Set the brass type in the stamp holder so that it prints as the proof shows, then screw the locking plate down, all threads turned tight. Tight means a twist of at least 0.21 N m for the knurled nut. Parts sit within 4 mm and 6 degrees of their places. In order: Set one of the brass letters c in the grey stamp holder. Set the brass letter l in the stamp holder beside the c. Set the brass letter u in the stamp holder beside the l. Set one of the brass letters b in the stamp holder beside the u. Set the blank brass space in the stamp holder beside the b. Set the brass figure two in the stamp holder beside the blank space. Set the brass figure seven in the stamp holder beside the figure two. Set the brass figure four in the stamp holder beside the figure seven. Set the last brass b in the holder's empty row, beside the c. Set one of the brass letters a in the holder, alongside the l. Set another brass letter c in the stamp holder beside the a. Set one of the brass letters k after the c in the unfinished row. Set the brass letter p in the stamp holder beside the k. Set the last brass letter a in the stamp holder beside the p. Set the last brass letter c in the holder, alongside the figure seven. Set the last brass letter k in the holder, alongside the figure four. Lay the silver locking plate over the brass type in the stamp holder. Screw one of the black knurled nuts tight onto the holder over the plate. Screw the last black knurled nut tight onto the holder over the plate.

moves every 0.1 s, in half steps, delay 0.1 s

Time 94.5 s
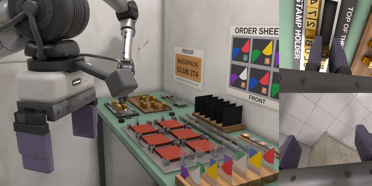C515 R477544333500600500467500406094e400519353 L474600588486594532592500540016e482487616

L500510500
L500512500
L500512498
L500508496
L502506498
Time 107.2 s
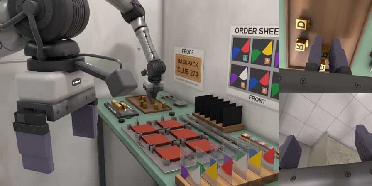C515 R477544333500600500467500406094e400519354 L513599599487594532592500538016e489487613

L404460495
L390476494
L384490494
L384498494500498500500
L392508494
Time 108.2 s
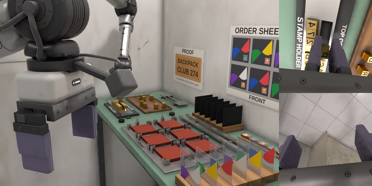C515 R477544333500600500467500406094e400519354 L471598596487594531592500540016e481481619

L502514498
hold
hold
hold
L500502500
L500506500
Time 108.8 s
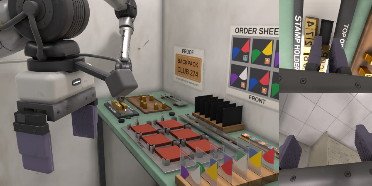C515 R477544333500600500467500406094e400519354 L471600596487594531592500540016e481484618

L500510500
L500512498e506510494
L500510496
L502508496
L500506498
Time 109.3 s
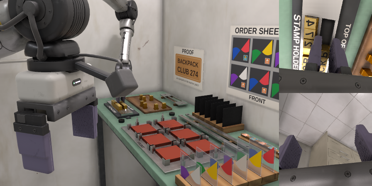C515 R477544333500600500467500406094e400519354 L471603595487594531592500540016e482486617

L502504498
hold
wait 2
L500502500500500500510
L500502500500500500503
hold
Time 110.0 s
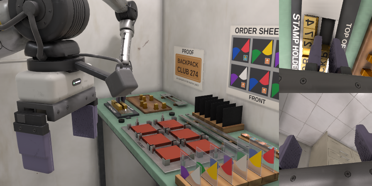C515 R477544333500600500467500406094e400519353 L471603595487594531592500540016e482487617

hold
hold
hold
hold
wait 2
L500476500
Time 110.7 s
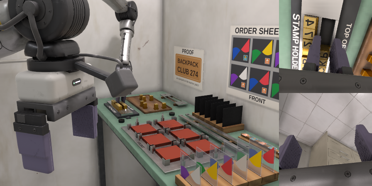C515 R477544333500600500467500406094e400519353 L471604595487594532592500540019e482487616

L502456504500500500513
L518452529
L536464555
L551478578
L554490588
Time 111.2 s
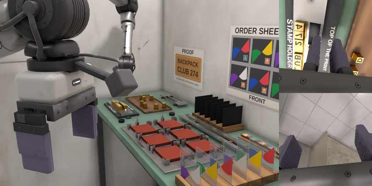C515 R477544333500600500467500406094e400519353 L475595600487594532592500540020e482477619

L558500590
L558504590500502500500
L558506590
L556510588
L551516576
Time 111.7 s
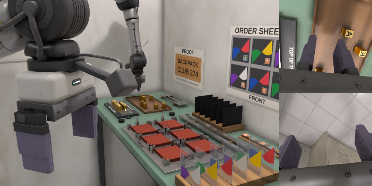C515 R477544333500600500467500406094e400519353 L491595627487594531592500539032e483471620

L538518559
L520512533
L507504513
hold
hold
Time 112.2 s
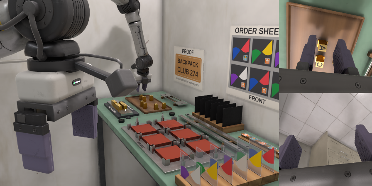C515 R477544333500600500467500406094e400519353 L498598637487594531592500539032e483475619

hold
hold
L498516500
L498532500
L498536498
L500530500
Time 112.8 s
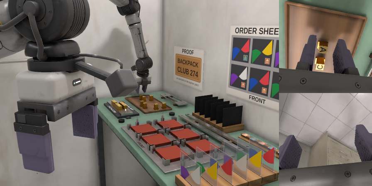C515 R477544333500600500467500406094e400519353 L498601637487594532592500539032e484479618

L500516502
L500506500
hold
L500500500500500500468
hold
hold
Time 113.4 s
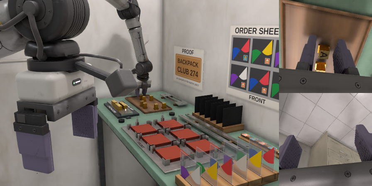C515 R477544333500600500467500406094e400519353 L498605637487594532592500539032e484483617

hold
hold
hold
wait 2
L500476500
L498454496
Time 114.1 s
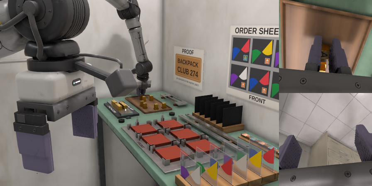C515 R477544333500600500467500406094e400519353 L498605637487594532592500539016e484483617

L485442481
L467448460
L450464438
L443478428
L439488424
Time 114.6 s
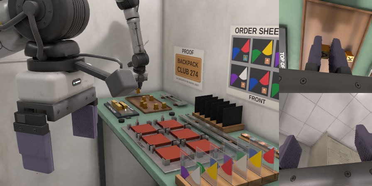C515 R477544333500600500467500406094e400519353 L492593629487594532592500539016e482470621

L437492423500498500500
L437498423
L439504424
L443510428500498502500
L450518438
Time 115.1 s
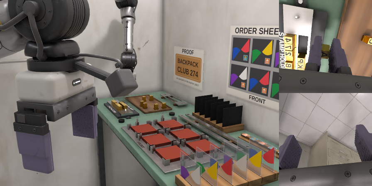C515 R477544333500600500467500406094e400519353 L477591611487594532592499539016e481471621

L473528462
L491534483
L502530494e505530490
L504524496e507522490
L504512496
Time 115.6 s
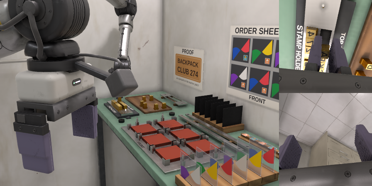C515 R477544333500600500467500406094e400519353 L469598600486594532592500540016e481481619

hold
hold
hold
L500502500498500498500
L500506500
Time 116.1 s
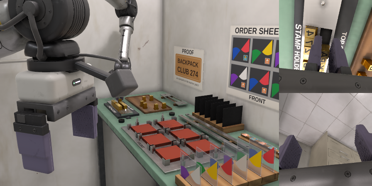C515 R477544333500600500467500406094e400518354 L469600599486594532592500540016e481482618

L500510500
L502512498
L502512498
L502510496
L502506496
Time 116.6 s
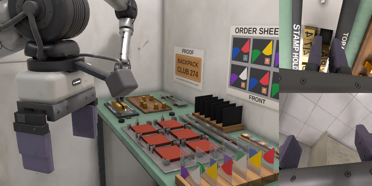C515 R477544333500600500467500406094e400519354 L469603599487594531592500540016e481484617

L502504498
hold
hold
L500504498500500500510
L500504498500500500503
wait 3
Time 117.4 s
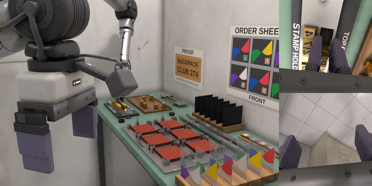C515 R477544334500600500467500406094e400518354 L470603599487594531592500540019e481485617

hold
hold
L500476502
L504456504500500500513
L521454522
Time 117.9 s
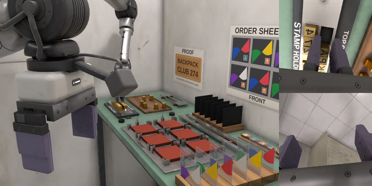C515 R477544333500600500467500406094e400519354 L470601598487594531592500540019e481484618

L541464537
L558478552
L566490561
L570498563500502500500
L570502563
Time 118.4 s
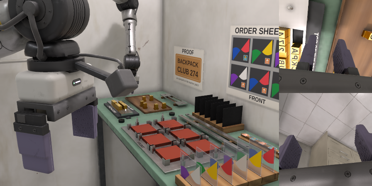C515 R477544333500600500467500406094e400519354 L481594609487594531592500540032e482473620

L572508563
L568512561
L558516552502502500500
L545518541
L527512522
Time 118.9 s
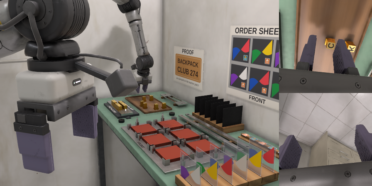C515 R477544333500600500467500406094e400518354 L500597626487594532592500539032e484474619

hold
hold
hold
hold
L498516500
L498530500
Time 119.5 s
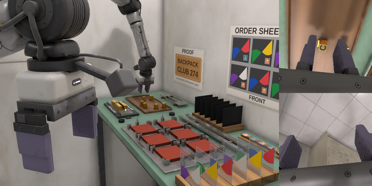C515 R477544333500600500467500406094e400518354 L502598628487594532592500539032e485476618

L498536498
L500530498
L500518500
hold
hold
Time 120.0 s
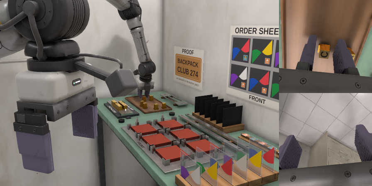C515 R477544333500600500467500406094e400519354 L502605628487594532592500539032e485483616

L500500500500500500468
hold
hold
hold
hold
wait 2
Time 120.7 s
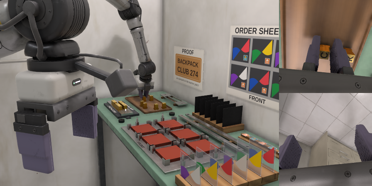C515 R477544333500600500467500406094e400518354 L502605628487594532592500539017e485483616

hold
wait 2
L500478498
L496454496
L475440486
L448444468
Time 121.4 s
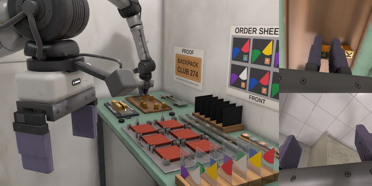C515 R477544333500600500467500406094e400518354 L501601627487594532592500539016e485479618

L423460448
L412476442500498500500
L408490439
L406498439
L412508440498498502500
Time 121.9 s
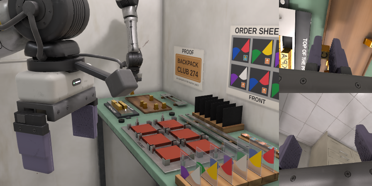C515 R477544333500600500467500406094e400519354 L485591616487594532592499539016e482469621

L425518449
L456530467
L485536485
L502530494
L504522496
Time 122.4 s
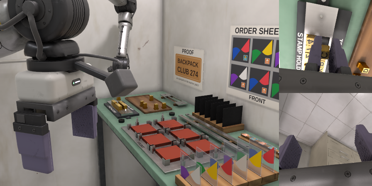C515 R477544333500600500467500406094e400519354 L467597604486594531592500540016e480478620

L502512496
hold
hold
L500502502
L500506500
L500510500
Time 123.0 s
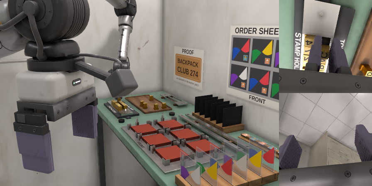C515 R477544333500600500467500406094e400518354 L468600603486594531592500540016e480481619

L500512498500500498500e506512494
L500512498
L502510496500500500500
L502506498
L502504496
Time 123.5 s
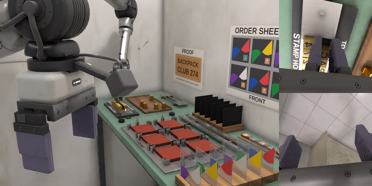C515 R477544333500600500467500406094e400519354 L468603603487594531592500540016e481484618

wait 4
L500500500500500500510
L500500500500500500503
hold
hold
hold
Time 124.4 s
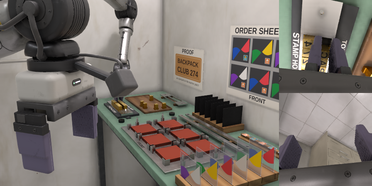C515 R477544333500600500467500406094e400519354 L468603602486594531592500540016e481484618

hold
hold
L500478500
L504458502500500500513
L531454522
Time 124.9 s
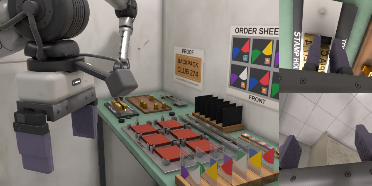C515 R477544333500600500467500406094e400519354 L468600602486594531592500540019e481483618

L559464540
L582478554
L592490561500502500500
L596498563
L594504563
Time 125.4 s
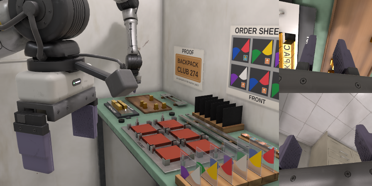C515 R477544333500600500467500406094e400519354 L486594615487594531592500539032e483472620

L594508563
L592510561
L583516552500502500500
L565518543
L536514525
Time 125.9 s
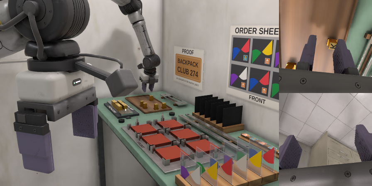C515 R477544333500600500467500406094e400519354 L510597630487594531592500539032e486476618

hold
hold
hold
L498514500
L498530500
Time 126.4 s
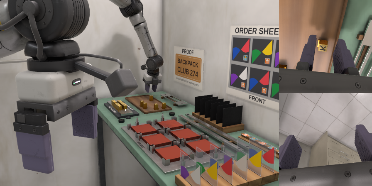C515 R477544333500600500467500406094e400519354 L513598632487594531592500539032e487479617

L498536498
L500530498
L500518500
hold
hold
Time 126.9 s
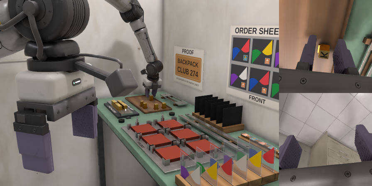C515 R477544333500600500467500406094e400519354 L512605632487594531592500539032e487486614

L500500500500500500468
hold
hold
hold
hold
hold
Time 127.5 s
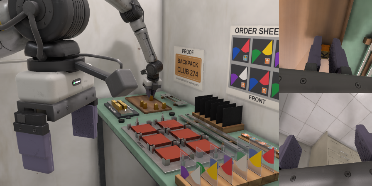C515 R477544333500600500467500406094e400519354 L512605632487594531592500539016e487486614

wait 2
L500476500
L496454498
L475442488
L444448472
L419462458
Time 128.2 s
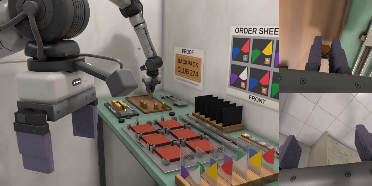C515 R477544334500600500467500406094e400519354 L510597631487594532592500539016e486478617

L407476453500498500500
L403488451
L401494451
L401498449
L403502449
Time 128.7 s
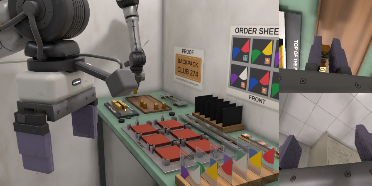C515 R477544333500600500467500406094e400519354 L487591619487594532592499539016e482468621

L409510453500498500500
L421518458
L452528473
L487534487
L502532494
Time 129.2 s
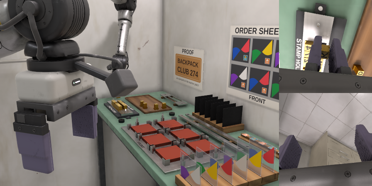C515 R476544333500600500467500406094e400519354 L465595608487594532592499540016e480475620

L504524494
L502512498
hold
hold
hold
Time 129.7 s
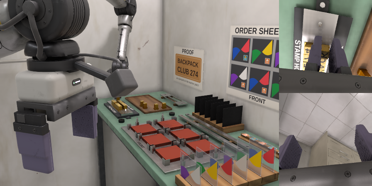C515 R477544333500600500467500406094e400519354 L466600607487594532592499540016e480480619

L500502498
L502506496498500502500
L502510496
L502510498
L500510500
L500510500
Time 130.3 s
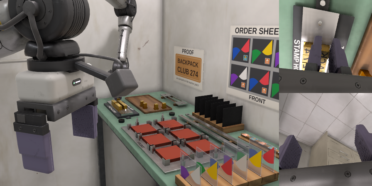C515 R477544333500600500467500406094e400519354 L466602606486594531592501540016e480481619

L500508500
L500504500e506504496
L500502500
hold
hold
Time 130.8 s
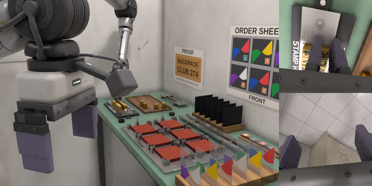C515 R477544333500600500467500406094e400519354 L466603606486594531592501540016e481483618

L500500500500500498510
L500500500500500500503
hold
hold
hold
